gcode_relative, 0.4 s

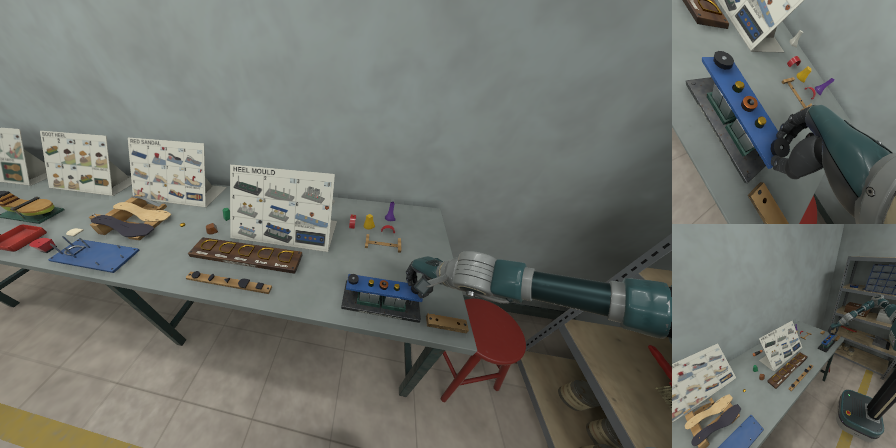R 484 -268 106, 0 -1 -100, 98 22 0, 26, tips 15 25 125, 24 67 126, 6 66 126, -10 40 66, -21 40 59. Base. Camera 136 -11 668, 75 -5 -66, -7 -100 0

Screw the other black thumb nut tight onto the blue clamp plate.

G91 G1 X0.3 Y0.0 Z-0.7 A0.1 B0.1 C-18.9 S8.8
M100 (thumb) 0.9 16.2 -4.9
M100 (index) -0.6 -4.3 -2.1
M100 (middle) 0.0 -4.5 -3.1
M100 (ring) 0.0 0.2 -3.3
M100 (little) -0.3 0.0 -2.1
